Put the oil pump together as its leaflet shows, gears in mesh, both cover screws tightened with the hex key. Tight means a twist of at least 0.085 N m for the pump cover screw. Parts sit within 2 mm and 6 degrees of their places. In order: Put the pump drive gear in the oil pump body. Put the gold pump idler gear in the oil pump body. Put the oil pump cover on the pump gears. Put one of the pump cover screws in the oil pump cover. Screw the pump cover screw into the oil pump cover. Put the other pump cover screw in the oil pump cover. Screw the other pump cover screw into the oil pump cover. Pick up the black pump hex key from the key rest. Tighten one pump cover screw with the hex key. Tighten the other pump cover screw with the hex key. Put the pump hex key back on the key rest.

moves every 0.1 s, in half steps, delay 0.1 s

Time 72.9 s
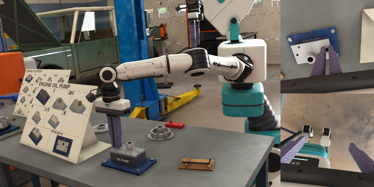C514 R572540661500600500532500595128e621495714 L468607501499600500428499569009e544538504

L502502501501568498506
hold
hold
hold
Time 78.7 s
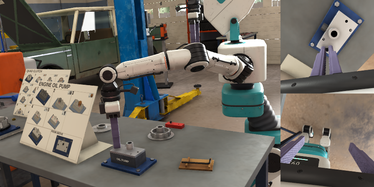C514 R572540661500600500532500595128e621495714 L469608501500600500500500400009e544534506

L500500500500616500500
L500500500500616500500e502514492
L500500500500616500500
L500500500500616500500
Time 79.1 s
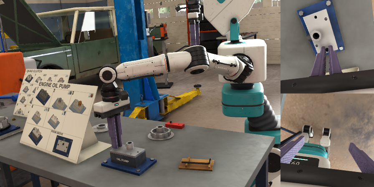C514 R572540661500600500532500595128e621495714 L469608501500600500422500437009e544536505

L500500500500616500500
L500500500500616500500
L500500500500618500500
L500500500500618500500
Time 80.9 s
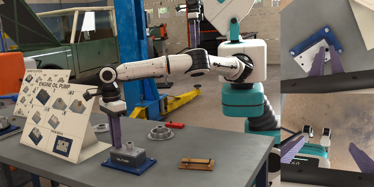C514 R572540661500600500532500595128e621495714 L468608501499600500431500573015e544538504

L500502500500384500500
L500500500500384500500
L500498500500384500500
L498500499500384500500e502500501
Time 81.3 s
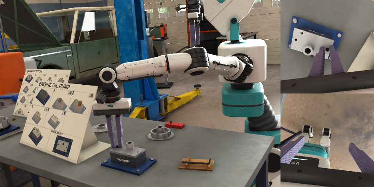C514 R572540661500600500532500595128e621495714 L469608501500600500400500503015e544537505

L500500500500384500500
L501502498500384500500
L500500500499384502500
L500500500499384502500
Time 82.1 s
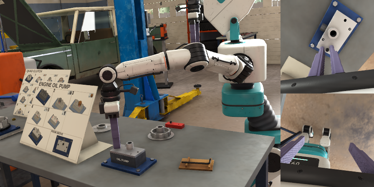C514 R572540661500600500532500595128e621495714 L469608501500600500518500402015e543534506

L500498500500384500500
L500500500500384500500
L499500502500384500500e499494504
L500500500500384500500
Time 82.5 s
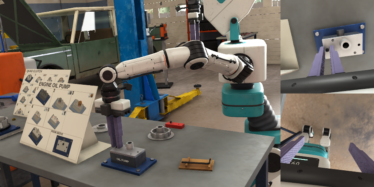C514 R572540661500600500532500595128e621495714 L469608501500600500588500452015e543532508

L500500500500384500500
L500500500500384500500
L500500500500384500500
L500500500500384500500e498494506
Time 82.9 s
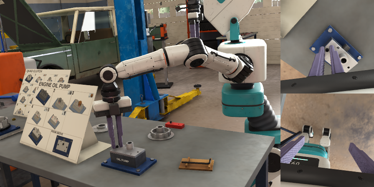C514 R572540661500600500532500595128e621495714 L469608501500600500593500538015e543530509

L499500502500384500500
L500500500500392500485
L500498500500432500500
hold
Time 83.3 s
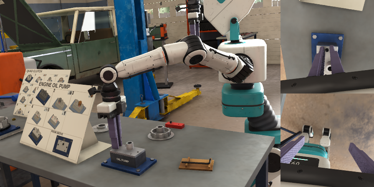C514 R572540661500600500532500595128e621495714 L469608501500600499531501595015e542528511

hold
hold
hold
hold
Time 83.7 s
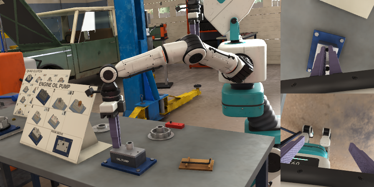C514 R572540661500600500532500595128e621495714 L469607501500600499521501598009e542527512

hold
L500502500500548500500
L500502500500598500500
L500502500500614500500
L499502502501616498500
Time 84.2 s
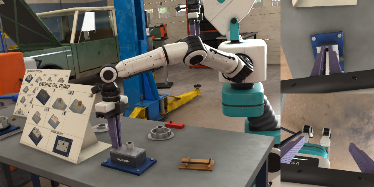C514 R572540661500600500532500595128e621495714 L469608501500600499564501577009e542528511

L499502502501616498500
L500502500500616500500e506514485
L500502500500616500500
L500502500502616501500
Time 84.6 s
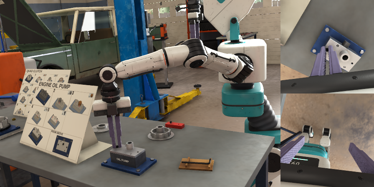C514 R572540661500600500532500595128e621495714 L469608501500600499600500499009e543531509

L500502500502616501500
L500502500500616500500
L500502500500616500500
L499502502500616500500
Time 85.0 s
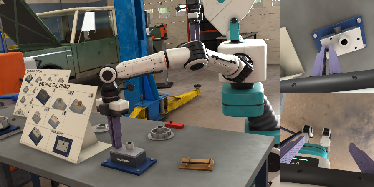C514 R572540661500600500532500595128e621494714 L469608501500600500562500421009e543533507

L500502500500616500500e502514492
L500502500500618500500
L500502500500616500500
L499502502500616500500
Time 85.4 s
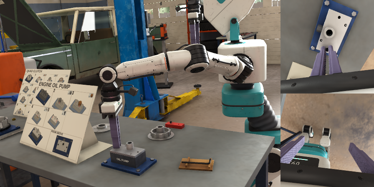C514 R572540661500600500532500595128e621495714 L469608501500600500477500403009e544535506

L499502502500616500500
L499502502500616500500
L500502500500616500500
L500502500501616498500e501512496
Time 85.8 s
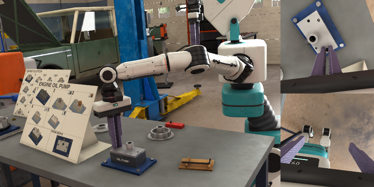C514 R572540661500600500532500595128e621495714 L469608501499600500410499456009e544536505

L499502502501616498500
L499502502500616500500
L499502502500616500500
L500502500500616500500
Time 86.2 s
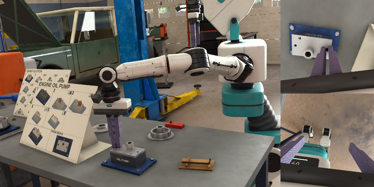C514 R572540661500600500532500595128e621494714 L469608501500600500409500542008e544537505

L500502500500618500500
L500502500500610500510e501510496
L499502502500566500507
L499502502500522500500
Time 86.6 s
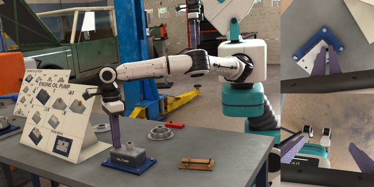C514 R572540661500600500532500595128e621495714 L469608501500600500469500595008e544539504

hold
L500502500
hold
hold
hold
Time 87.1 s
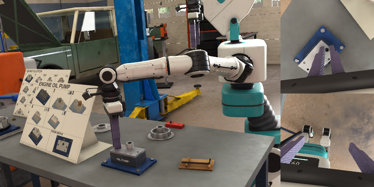C514 R572540661500600500532500595128e621495714 L469608501500600500473500596015e544539504

L500476500500494500500
L505450506500484500515
L527438531500456500500
L548438556500428500500
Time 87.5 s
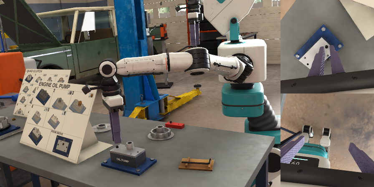C514 R572540661500600500532500595128e621495714 L470601502499600500463500593015e544537504

L561440570501414498500e544486469
L566448575501412498500e539494474
L569462578501412498500e534498476
L572476581502412499500e526502481
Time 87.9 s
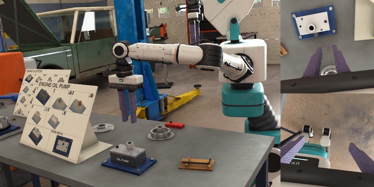C514 R572540661500600500532500595128e621495714 L483589518499600499415499552030e554533498

L570502583502414499500e521508483
L567530584502414499500e514512487
L563544585502412499500e506508493
L559544586503412497500e498500501
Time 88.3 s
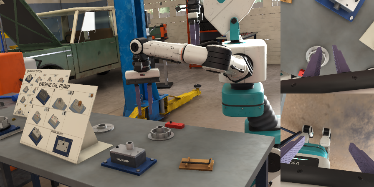C514 R572540661500600500532500595128e621495714 L498591536499600499401499489030e559535493

L557542589502412499500
L556538595502414499500
L553532597502414499500
L553530597502412499500
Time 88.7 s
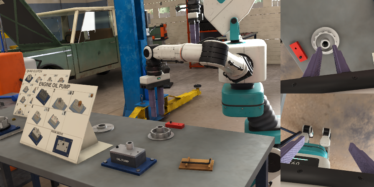C514 R572540661500600500532500595128e621495714 L511599555499600499429499430030e557531496

L555528597504412499500
L552528594504416501500e469452558
L540530572502436499500
L526530547502460499500
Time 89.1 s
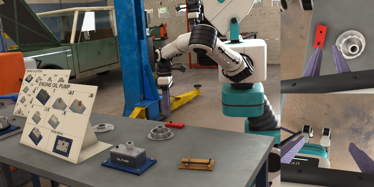C514 R572540661500600500532500595128e621494714 L522605575499600499484498401030e551519508

L512518522502480499500
L504506507
hold
hold
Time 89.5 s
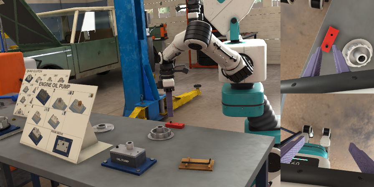C514 R572540661500600500532500595128e621494714 L524608579500600499498499400030e548516513

L499510502502500501490
L499522502
L499532502
L499534502
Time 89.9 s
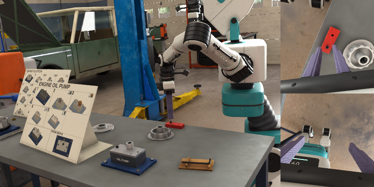C514 R572540661500600500532500595128e621494714 L524612580500600500498500400029e548517513

L500526500
L500516500
L500506500
hold
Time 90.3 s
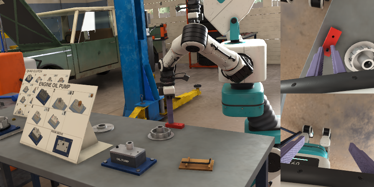C514 R572540661500600500532500595128e621494714 L524617580500600500498500400020e546518515

L498500499500500500480
hold
L500500500
hold
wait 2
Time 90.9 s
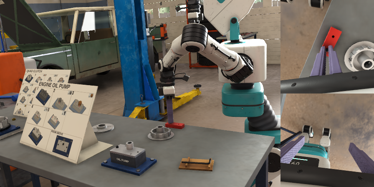C514 R572540661500600500532500595128e621494714 L524617580500600500498500400009e545518515

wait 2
L500472500500492500500
L498444493500480500500
L482438461500450500500e538498463
L465446427498420499500e547512445
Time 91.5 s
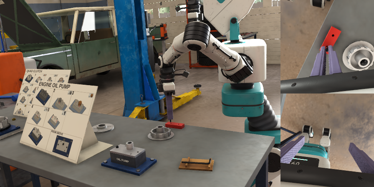C514 R572540661500600500532500595128e621494714 L524611579500600500505500400008e548516513

L453458403501408498500
L447468389498406499500
L447472383496404499500
L449472381496404499500
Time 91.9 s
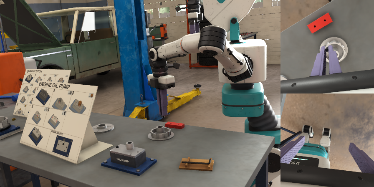C514 R572540661500600500532500595128e621495714 L514601560500600502565501424008e559521500

L451474380496406499500e529524471
L454478378496406501500
L455486377496404501500
L457494375498404499500
